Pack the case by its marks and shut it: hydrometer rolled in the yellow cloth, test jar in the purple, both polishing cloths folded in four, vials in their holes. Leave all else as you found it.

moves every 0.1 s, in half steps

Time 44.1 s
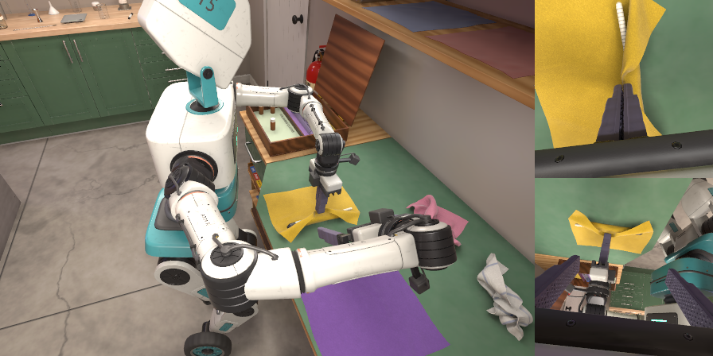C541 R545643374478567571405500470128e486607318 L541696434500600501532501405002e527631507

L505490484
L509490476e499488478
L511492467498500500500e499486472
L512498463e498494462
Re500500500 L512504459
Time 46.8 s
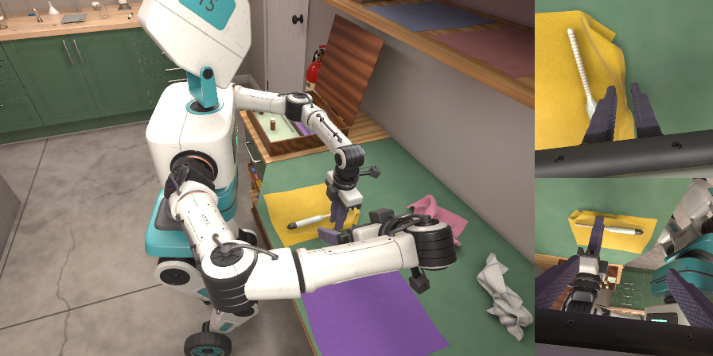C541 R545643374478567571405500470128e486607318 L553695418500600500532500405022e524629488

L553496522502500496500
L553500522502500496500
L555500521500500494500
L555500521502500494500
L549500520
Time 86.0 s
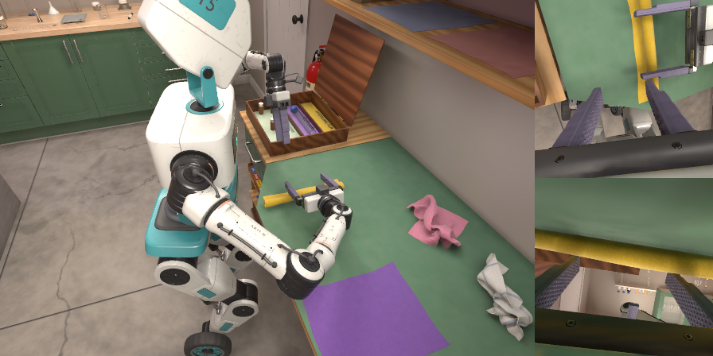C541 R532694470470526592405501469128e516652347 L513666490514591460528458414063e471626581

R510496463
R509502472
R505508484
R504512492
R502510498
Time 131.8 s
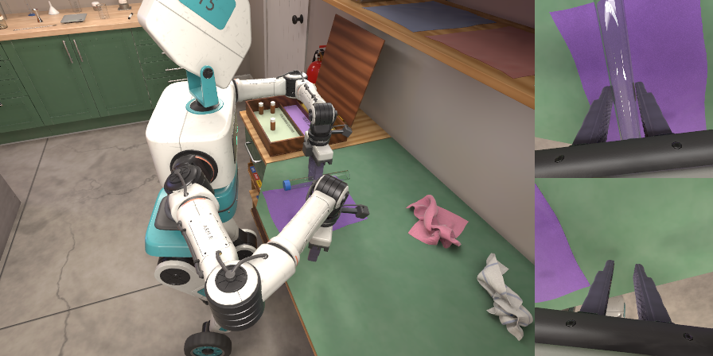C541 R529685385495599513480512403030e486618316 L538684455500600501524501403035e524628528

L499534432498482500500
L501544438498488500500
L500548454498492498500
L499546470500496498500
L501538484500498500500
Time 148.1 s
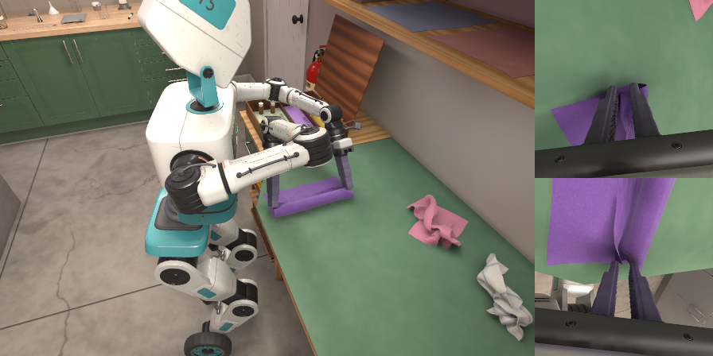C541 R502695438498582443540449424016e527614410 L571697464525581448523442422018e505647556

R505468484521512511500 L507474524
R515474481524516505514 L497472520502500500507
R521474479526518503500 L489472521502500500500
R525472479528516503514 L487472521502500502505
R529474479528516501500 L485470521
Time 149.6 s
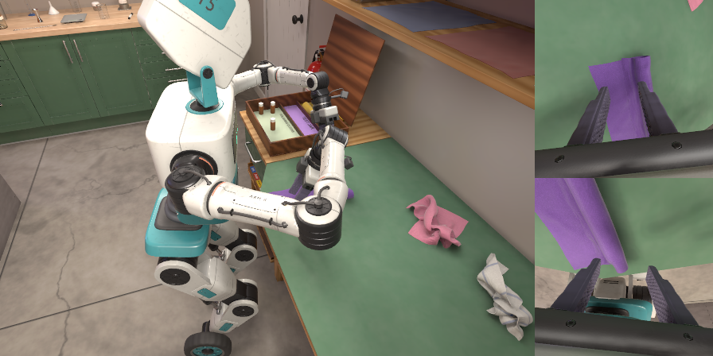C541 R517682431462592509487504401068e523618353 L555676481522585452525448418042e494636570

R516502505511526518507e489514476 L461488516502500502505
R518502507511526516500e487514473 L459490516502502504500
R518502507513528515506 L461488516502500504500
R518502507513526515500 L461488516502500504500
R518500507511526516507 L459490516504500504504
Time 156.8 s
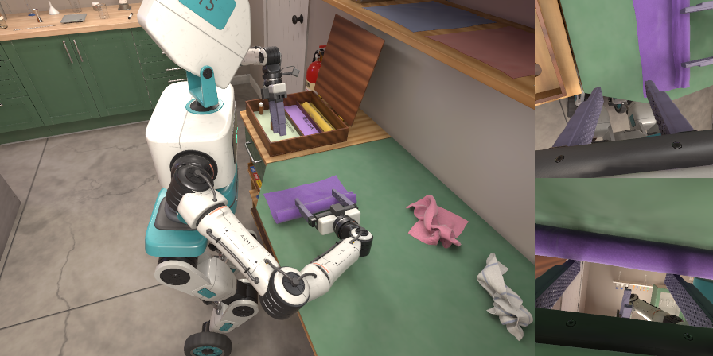C541 R538692447468525591406500467126e507653337 L510663499513591460529458414063e460626584

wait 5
R500504498
hold
R500506500
R498508508
R495510516
R493512518
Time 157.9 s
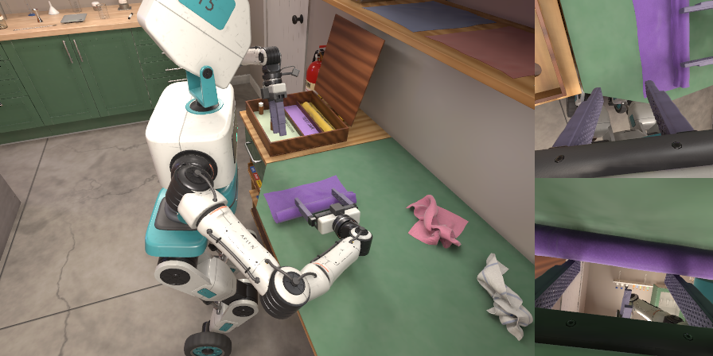C541 R538692448468525591406500467126e508654337 L509663499513591460529458414063e460626584

R493512520
R493514520
R491514518
R493514518
R493514520
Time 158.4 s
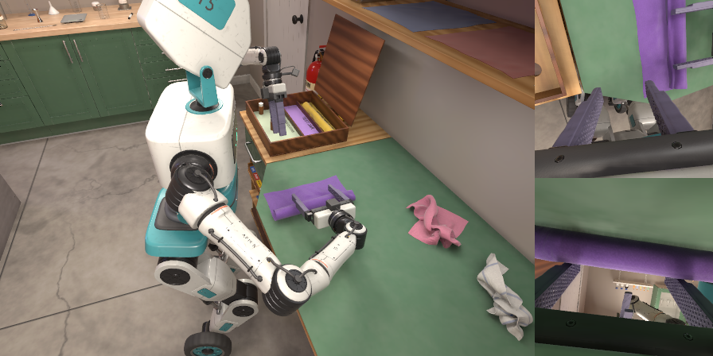C541 R536693454468525591406500467126e509655340 L509663499513591460529458414063e460626584

R493514520
R493514518
R493514518
R491514520
R491514520
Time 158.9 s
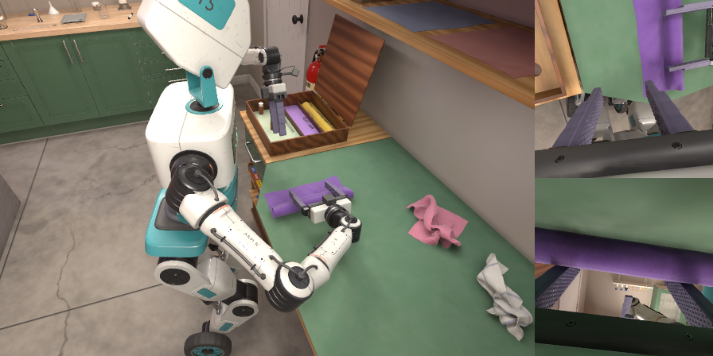C541 R534694460468525591406500467126e510656342 L509663499513591460529458414063e460626584

R493514518
R493512518
R491514520
R491512520
R493512518
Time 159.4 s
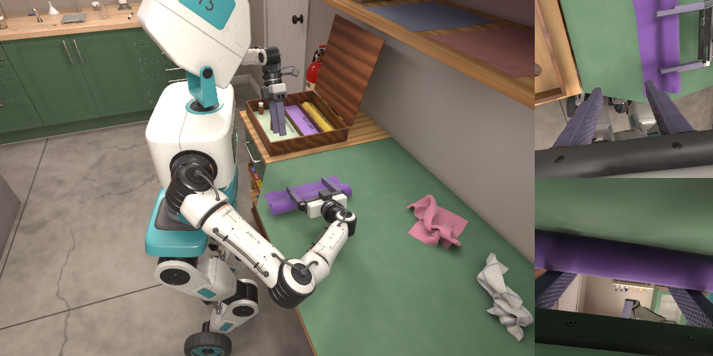C541 R532694465468525591406500467126e512657345 L509663499513591461529458414063e460626584

R494512510
hold
hold
hold
R496510504
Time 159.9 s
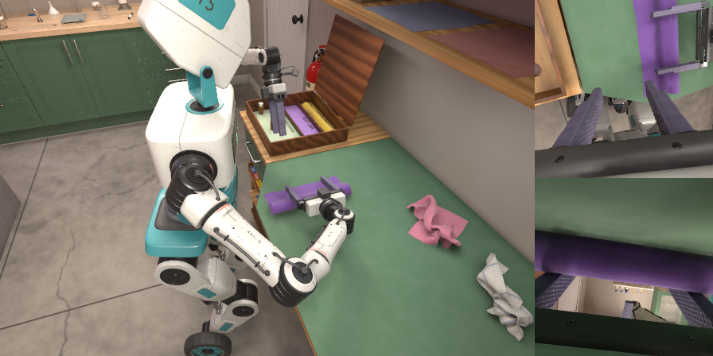C541 R531695467468526591406500467126e512658346 L509663499513591460529458414063e460626584

R495510512
R493510518
R491510520
R491510520
R491510520
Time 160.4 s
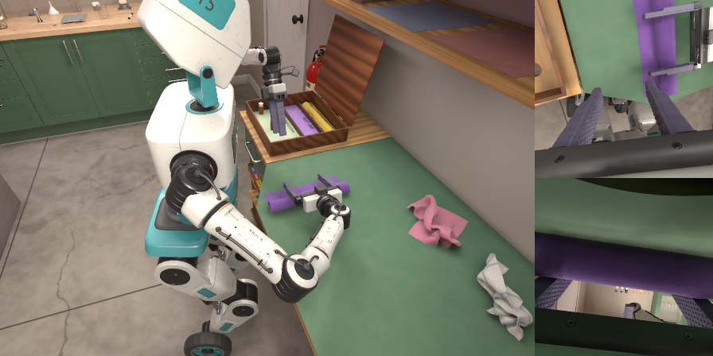C541 R529695473468526591406500467126e513659348 L509663499513591461529458414063e460626584

R493510520
R493512520
R493510520
R493510518
R491510520
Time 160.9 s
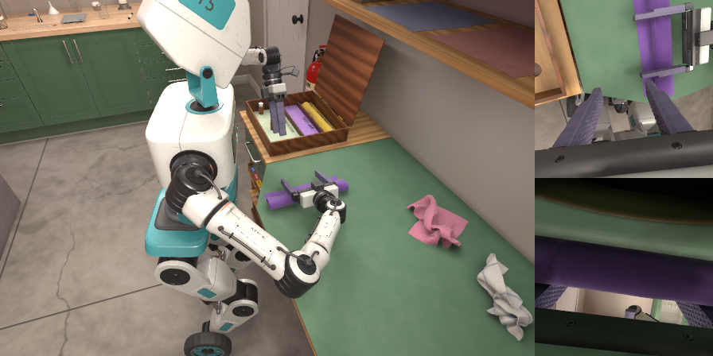C541 R528696478468526591406500467126e515660352 L509663499513591461529458414063e460626584

R491510520
R493510520
R493510520
R493510520
R493510520
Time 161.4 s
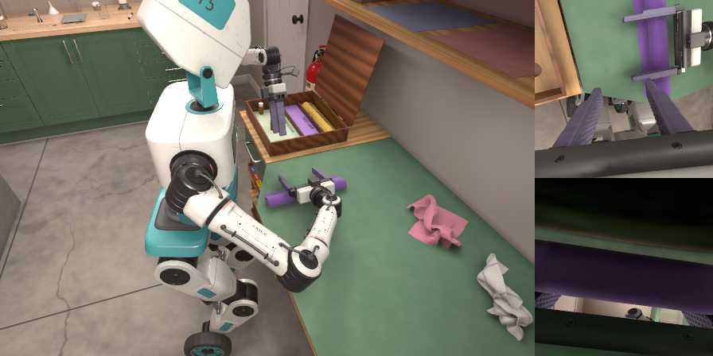C541 R525697483468526591406500467126e516661356 L509663499513591461529458414063e460626584

R493508516
hold
hold
hold
R500492498
R502482496
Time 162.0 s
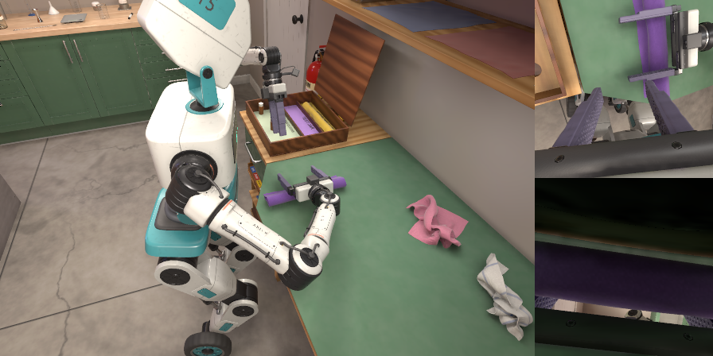C541 R525697485468527591406500467126e517661357 L510663499513591460529458414063e460626584

R505474488502500504500
R507474478
R512480463502498502500
R516488453
R518492449
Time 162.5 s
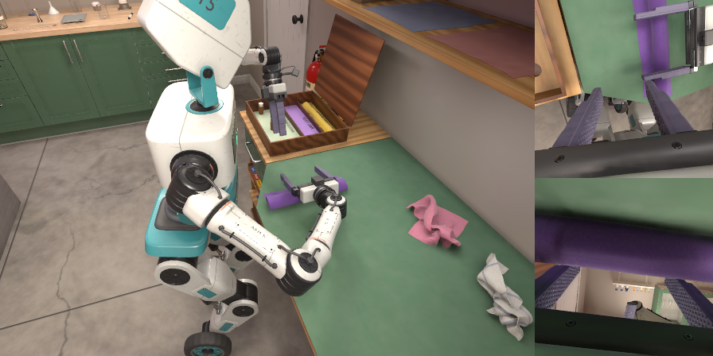C541 R528691478467525591406498466126e515658351 L510663499513591460529458414063e460626584

R518490451
R514492457
R512494463
R511496473
R507498480
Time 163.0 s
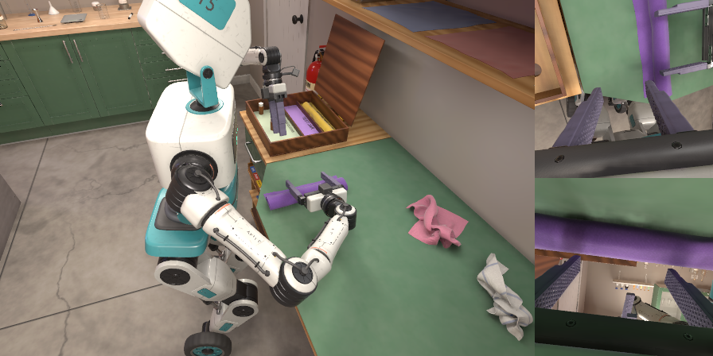C541 R531689467467525591406498466126e512657345 L510663499513591460529458414063e460626584

hold
hold
R500500500
hold
R502502498
R504508492500502498500
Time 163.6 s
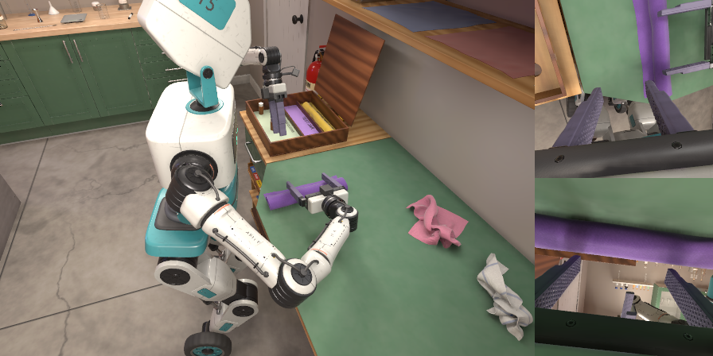C541 R532689465467525591406498466126e512656344 L510663499513591460529458414063e460626584

R507512486498502498500
R506508490
hold
R500502500500500498500
hold
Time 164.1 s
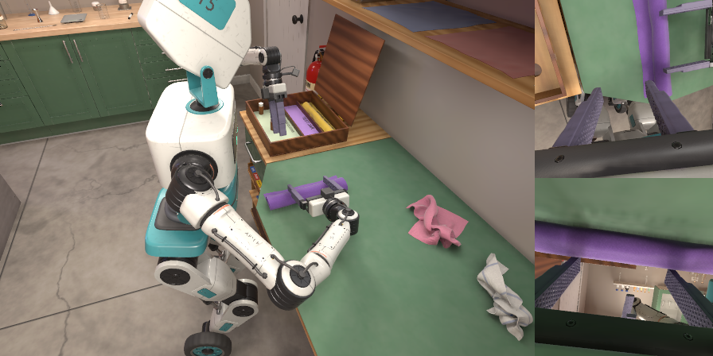C541 R533691463468526591406499467126e511656343 L510663499513591460529458414063e460626584

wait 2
R500502500
R500504498
R500506498
R500508498
hold
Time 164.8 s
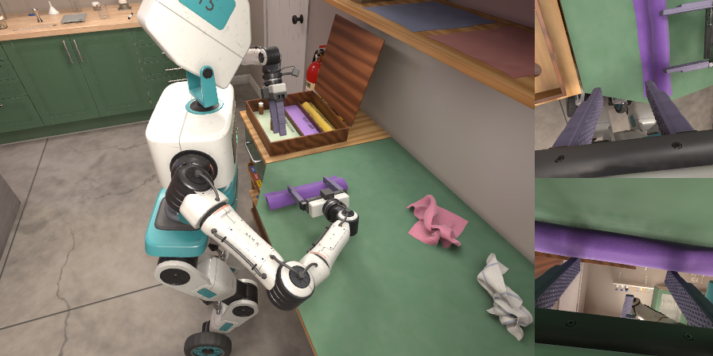C541 R533691463468525591406500467126e511657343 L510663499513591460529458414063e460625584

hold
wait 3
R500506500
R496508508
R495510516
R493510520
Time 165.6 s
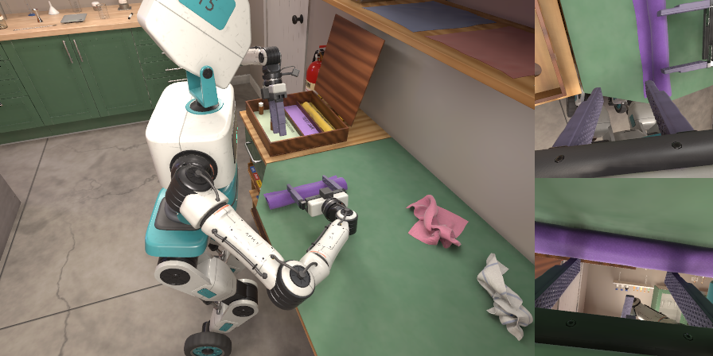C541 R532691464468525591406500467126e511658344 L509663499513591461529458414063e460626584

R493512518
R493512518
R493512520
R493512520
R493512518
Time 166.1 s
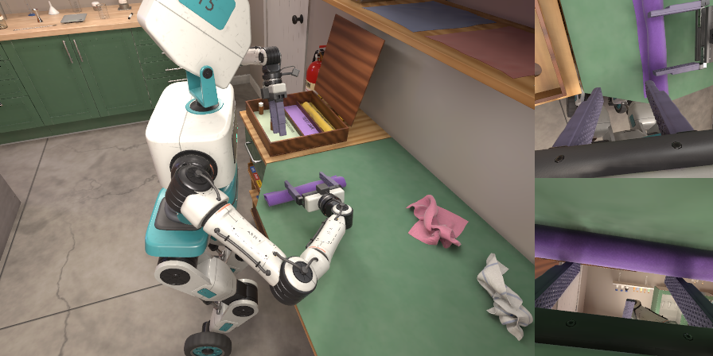C541 R530692471468525591406500467126e513659347 L509663499513591461529458414063e460626584

R493514520
R491514520
R493514518
R493514518
R493512518
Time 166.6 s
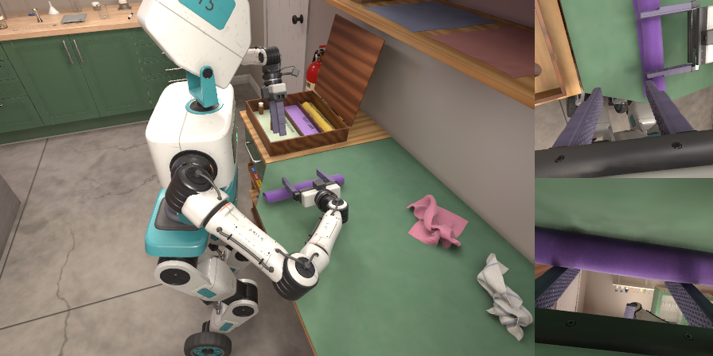C541 R528693476468526591406500467126e514660351 L509663499513591461529458414063e460626584

R493514520
R493514520
R493514520
R493514518
R493514518
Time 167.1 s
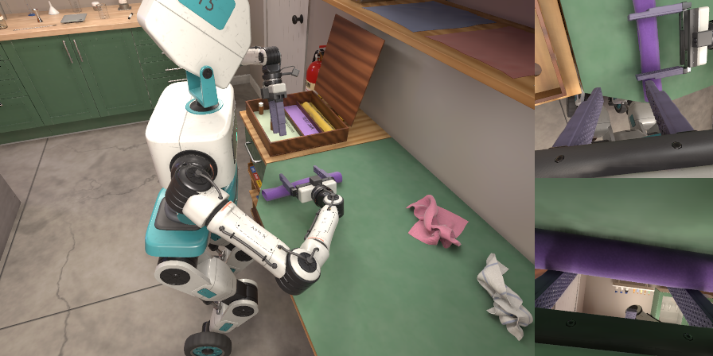C541 R526694482468526591406500467126e516661355 L509663499513591461529458414063e460626584

R493514518
R493512520
R493512520
R493512518
R493512520
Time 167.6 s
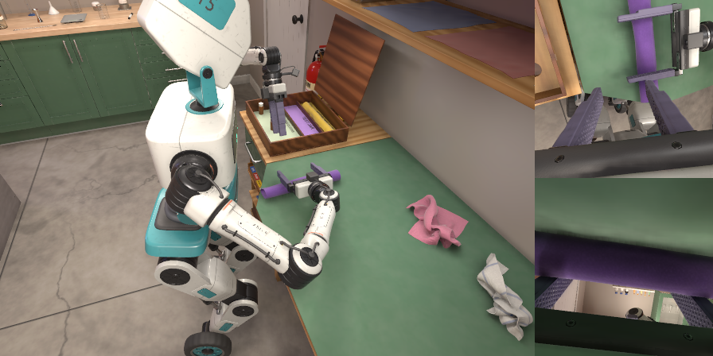C541 R524695488468526591406500467126e517662359 L509663499513591461529458414063e460626584

R493512520
R493512518
R493512518
R493512520
R493512520
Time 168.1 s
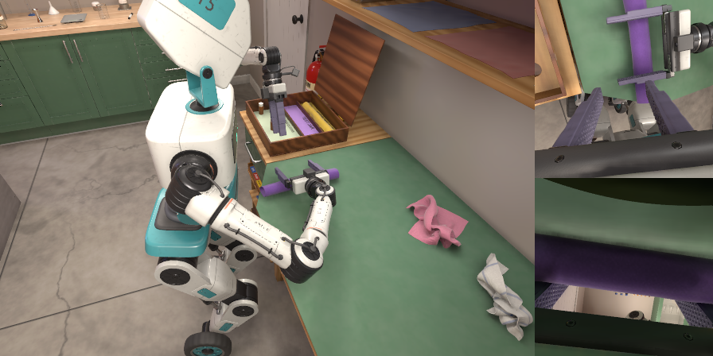C541 R522696494468527591406500467126e519663363 L509663499513591461529458414063e460626584

R493512520
R493510518
R493510518
R493510518
R495510512
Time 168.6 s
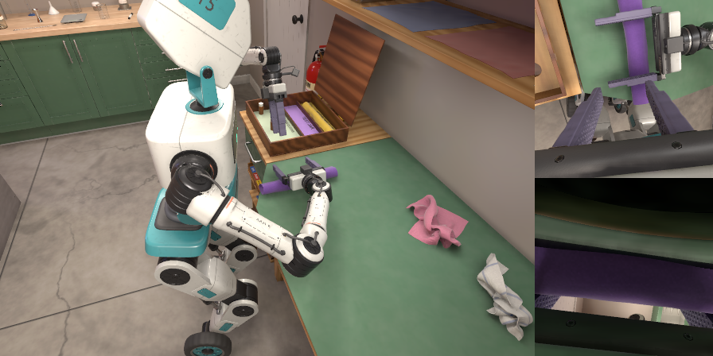C541 R520697499468527591406500467126e519664368 L509663499513591461529458414063e460626584

hold
hold
hold
hold
R500496500
R500492498
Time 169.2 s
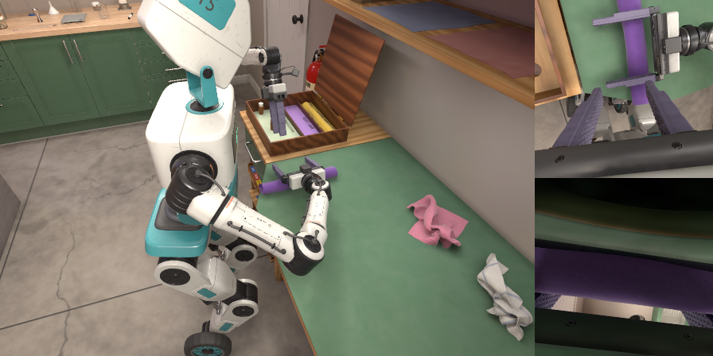C541 R520697500468527591406500467126e520663368 L510663499513591460529458414063e460626584

R500486498
R500484498
R500482500
R500484500
R500490500
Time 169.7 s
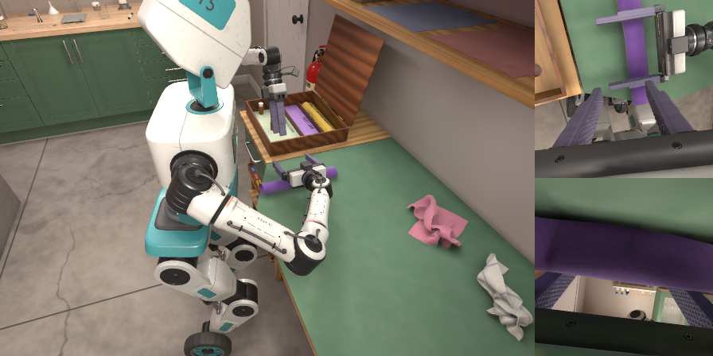C541 R520693500468526591406500467126e520662367 L510663499513591460529458414063e460626584

hold
hold
hold
R503486488498500500500
R509470474496502500500
R516458459494502498500
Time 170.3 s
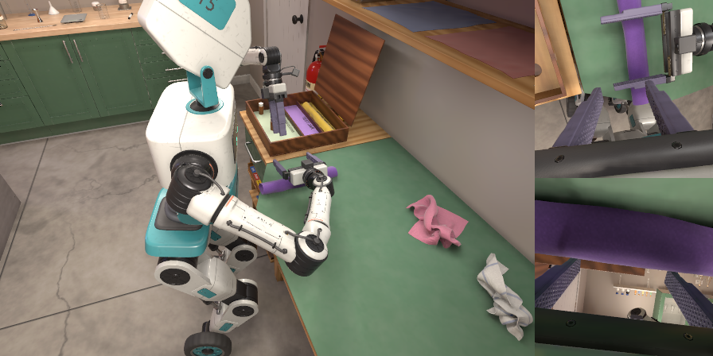C541 R521689497469527591405499468126e521658364 L510663499513591460529458414063e460626584

R520454449494500496500
R525460439488498495500
R531472431482494493500
R537482426480492491500
R542488422480492491500e496440466
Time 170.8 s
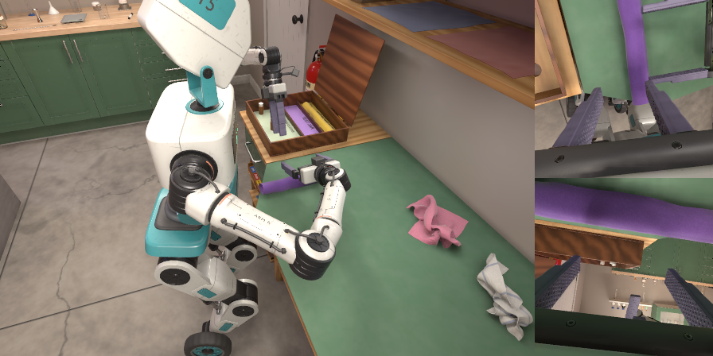C541 R529680480468541585406501465126e522643353 L510663499513591460529458414063e460626584

R542488418480492491500e495444470
R540488418478492491500
R542488420478492491500
R542488418478492491500
R542488418478492491500 L502502498502500500500
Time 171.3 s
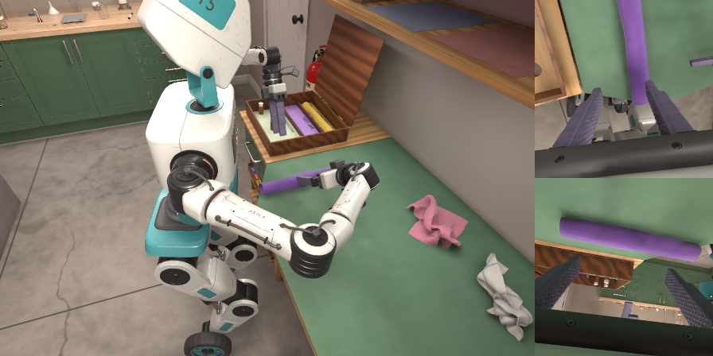C541 R541677457467560573409501458126e520630346 L510663499513591460529458414063e460626584

R542488418478492491500 L504506494504500502500
R544488420478492491500 L508510490504500502500
R544490422477492489500e500464502 L510510490506498502503
R539490436481488487500e502466508 L508512490506498502500
R536494452487484483494 L509512488506500502500
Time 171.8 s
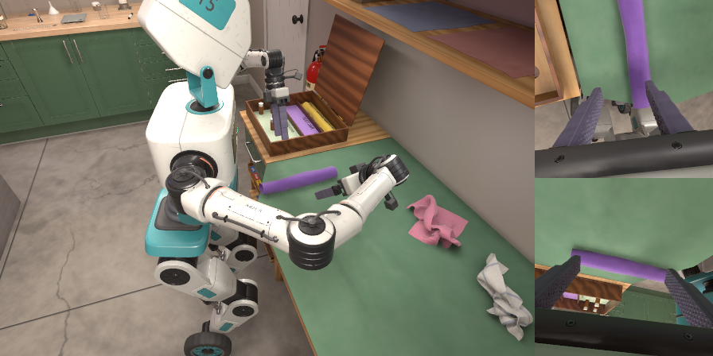C541 R552673436469576557413501451126e519621345 L511665496512593465530463412063e468627582

R532496466489480480500 L509512488506500502500
R529496471491476480489 L509512486506500502500
R527498473491476480500 L509514488508500504500
R529498475491476478496 L511512487508500504500
R531498477491476478500 L509512486506500502500
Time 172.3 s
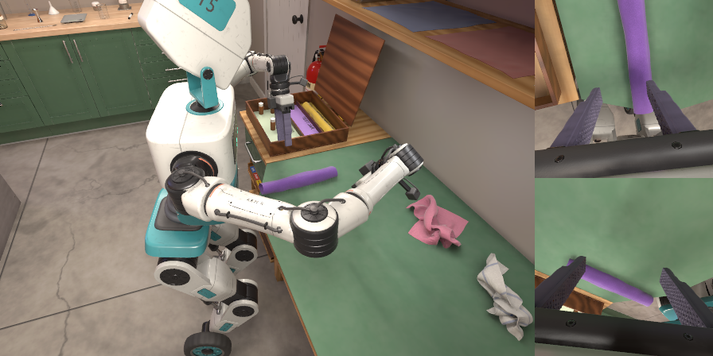C541 R560672428473585545425510435111e521617349 L514669493510595471531469410066e480629578

R531498477491478480495 L509514486506500502503
R531496477491478480500 L509514488506500502500
R531496475493476478496 L509512488506498502504
R531496475493476478500 L509512488508498502500
R533496474491476478495 L509512488508500502500
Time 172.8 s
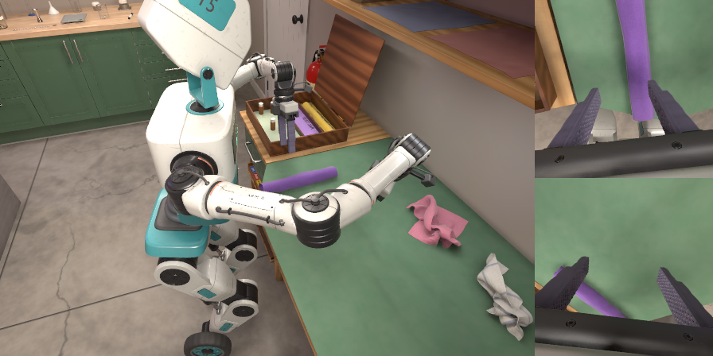C541 R569671421483593532447519417102e522614352 L517672489508597478532476408070e490630573

R533498476491476478500 L509512488506500502500
R533496476491478480495 L509512486506500502500
R533496474491478480500 L509512486506500502500
R533496474491476478496 L511512487506500502503
R533496476493476478500 L509512488506500502500
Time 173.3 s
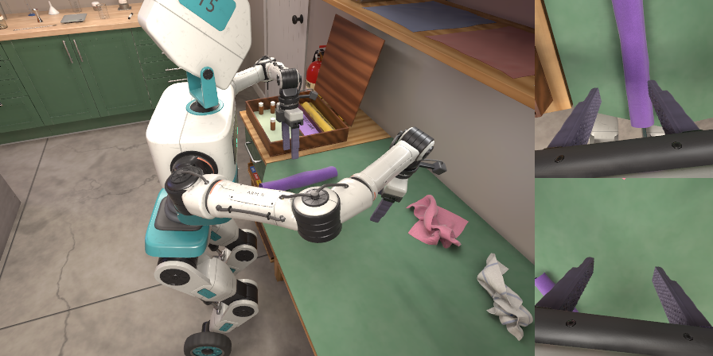C541 R578670414494597523469520407088e522612353 L519676486506598483533482407070e499630567

R533494476493478480495e494484494 L509512488508500502504
R533494476491478480500e494486494 L509512488508500502500
R533494476491476478495 L509512486506500502504
R533496476491476478500 L509512486506500502500
R533494476493476478496 L509512488506500504500
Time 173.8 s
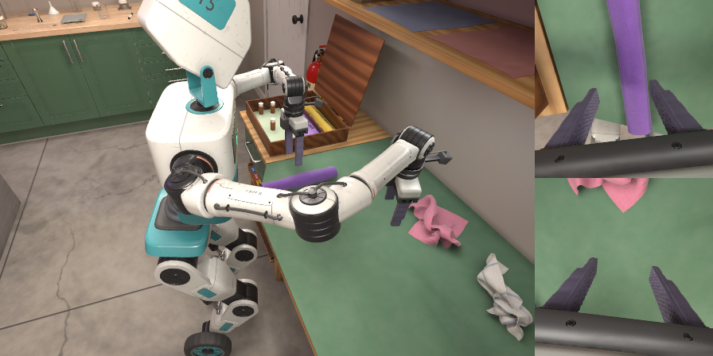C541 R588669407511598515497515401078e521610351 L522679482503599491533490406075e506630560

R533494478493478480500 L509512488506498502500
R533492478491478480495 L509514488506500502500
R533492478491476478500 L509512488506500502500
R533494478493476478497 L509512488506500502503
R529494481493480482500 L507510488506500502500
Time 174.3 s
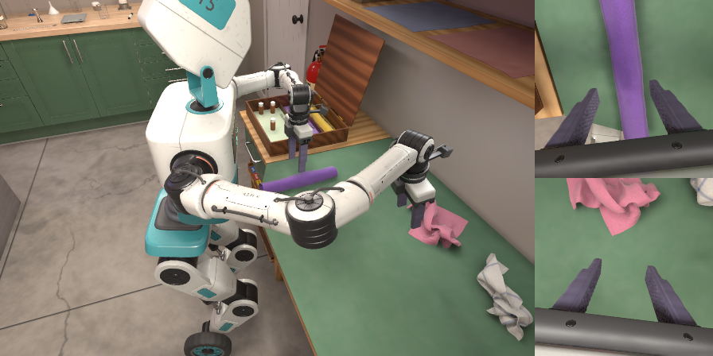C541 R597667401527595512522506403066e519610348 L525683478501600497534497406075e511631553

R525494485493484484500 L508508490506500502500
R520496489495488488500 L506506494
R514498491498492492500 L504504494502500500500
R506500496500496496500
R502500498500498498497
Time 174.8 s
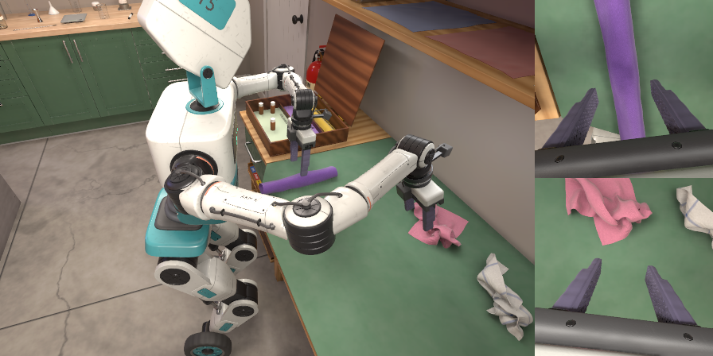C541 R601666399535593512532500405066e518610346 L526684477500600500534500406078e514631549

R500500500500500500497
hold
hold
hold
hold
hold
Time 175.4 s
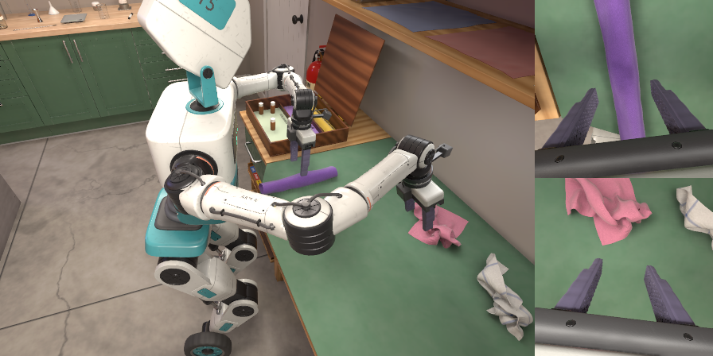C541 R601666398535593512532500405063e518610345 L526684477500600500533500406078e514631549

L500510498
L500522496
L502532494500498502500
L502538494
L502544496
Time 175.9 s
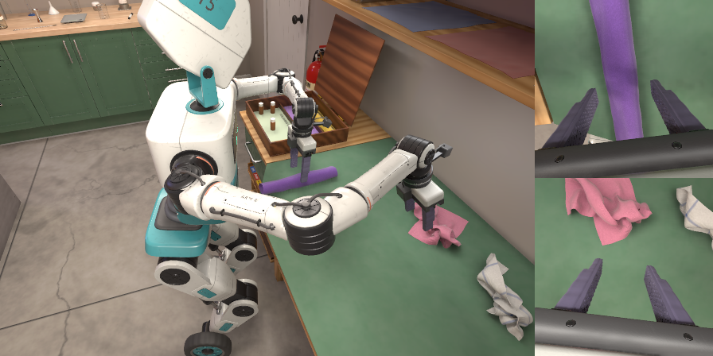C541 R601666398535593512532500405063e518610346 L526691475499600500534500406078e514635549

L502544496
L500542498
L500534498
L500526500
L500518500
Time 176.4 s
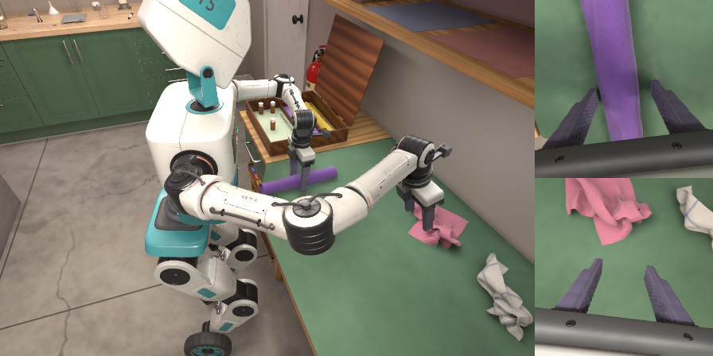C541 R601666398535593512532500405063e518610346 L526701475499600500534500406078e513640548

L500510500
hold
hold
L500500500500500500496
hold
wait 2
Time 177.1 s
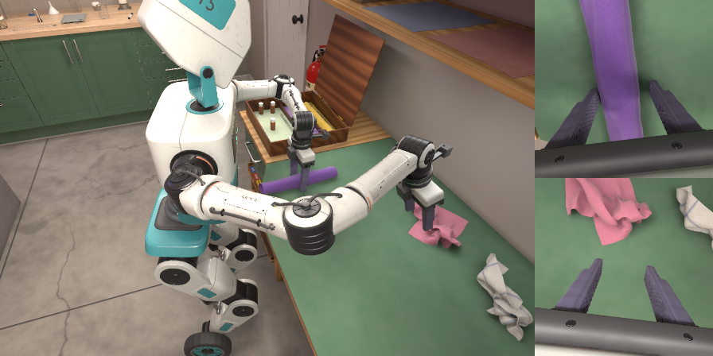C541 R601666398535593512532500405063e518610346 L526702475499600500534500406074e513641548

L500500500500500500496
hold
L500500500500500500496
hold
L500500500500500500496
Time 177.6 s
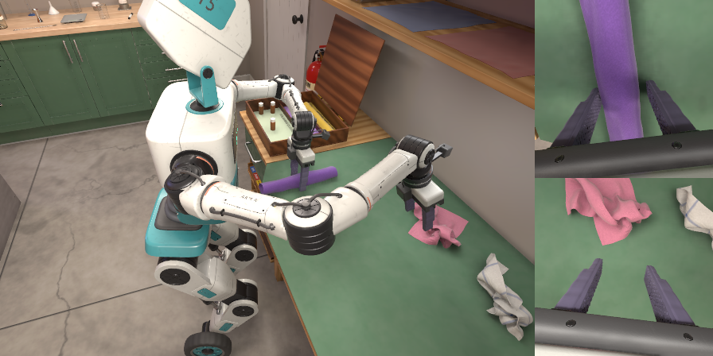C541 R601666398535593512532500405063e518610346 L526702475499600500534500406066e513641548

hold
L500500500500500500496
hold
L500500500500500500496
hold
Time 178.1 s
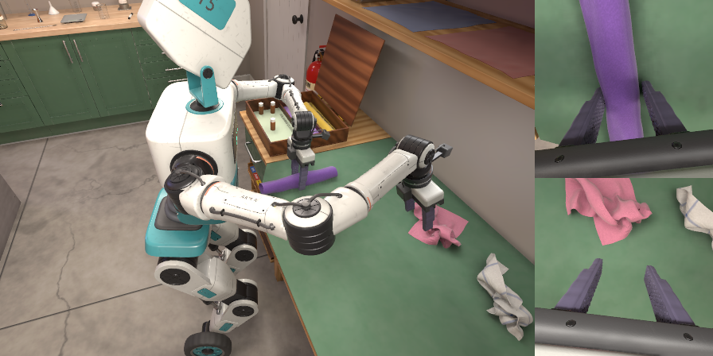C541 R601666398535593512532500405063e518610346 L526702475499600500534500406054e513641548

L500500500500500500496
hold
L500500500500500500496
hold
L500500500500500500496
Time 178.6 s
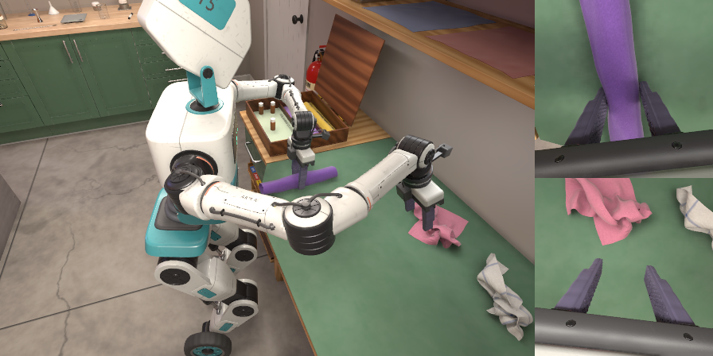C541 R601666398535593512532500405063e518610346 L526702475499600500534500406042e513641548

hold
L500500500500500500496
hold
L500500500500500500496
hold
L500500500500500500496
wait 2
L502482502
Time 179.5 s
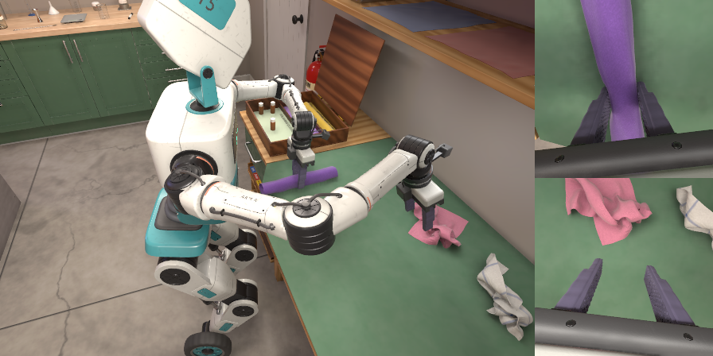C541 R601666398535593512532500405063e518610346 L526702475499600500534500406038e513641548

L502464502500500498500
L502448504e504468502
L502440508
L507440518500506500500
L513446529500512500500
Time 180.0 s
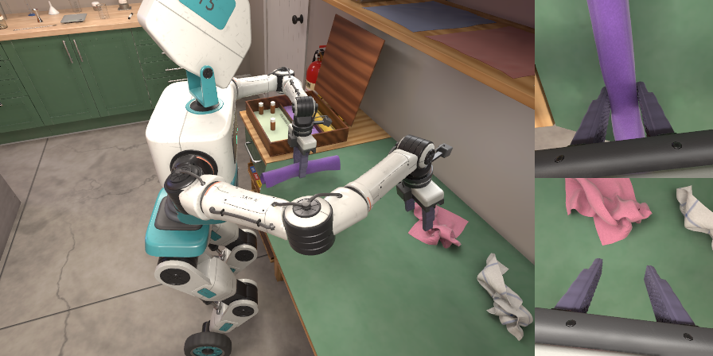C541 R601666398535593512532500405063e518610345 L527689477500600500533500405038e513633550

L518458537500520500500
L518470541502528500500
L520476545502532500500
L522478551500532500500
L524478553500532500500
